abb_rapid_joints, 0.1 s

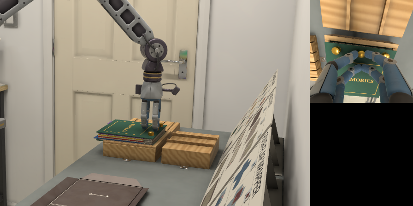R joints 61 45 92 0 43 110, 558 -533 910, 0 0 -100, -99 -16 0, 12, tips 19 -14 147, 18 15 147, -18 6 144, -18 -6 144. Torso joints 461. Camera -889 -939 1304, 94 26 -21, 27 -96 4
MoveAbsJ [60.5,45.2,92.1,-0.2,42.9,110.3], vmax, fine, tool0;
g_MoveTo 12.1;
Set_thumb [18.9,-13.6,146.5];
Set_index [18.4,14.5,146.7];
Set_middle [-18.4,6.2,143.5];
Set_ring [-18.4,-5.7,143.5];
Set_torso [460.6];

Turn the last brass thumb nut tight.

MoveAbsJ [60.0,45.8,90.9,0.0,43.5,140.7], vmax, fine, tool0;
g_MoveTo 0.0;
Set_thumb [19.0,-2.4,141.7];
Set_index [18.4,-1.4,140.4];
Set_middle [-18.4,-1.6,140.2];
Set_ring [-18.4,1.5,140.4];
